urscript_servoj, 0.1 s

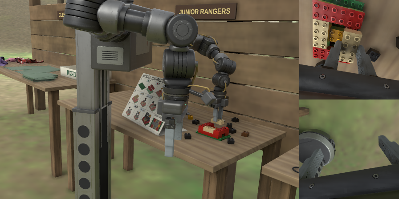R joints 117 79 -126 97 -80 4 108, 396 -594 253, 0 0 -100, 0 -100 0, 110. L joints 75 34 -103 96 -69 -15 118, 485 255 84, 0 0 -100, 53 85 0, 31. Torso joints 805. Base. Camera 516 -1319 541, -25 94 -23, 97 26 3
servoj([2.0385, 1.3705, -2.2043, 1.6982, -1.3886, 0.0687, 1.8797]) # right
rq_move(0) # right
servoj([1.3028, 0.5983, -1.8044, 1.6702, -1.2040, -0.2608, 2.0621]) # left
rq_move(184) # left
set_torso([0.805])
set_base([0.000, 0.000, 0.0000])

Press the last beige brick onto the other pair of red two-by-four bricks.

servoj([2.0395, 1.3709, -2.2039, 1.7004, -1.3899, 0.0681, 1.8814]) # right
servoj([1.2795, 0.6194, -1.8018, 1.6809, -1.1550, -0.2988, 2.0372]) # left
rq_move(254) # left
set_base([0.000, 0.000, 0.0004])
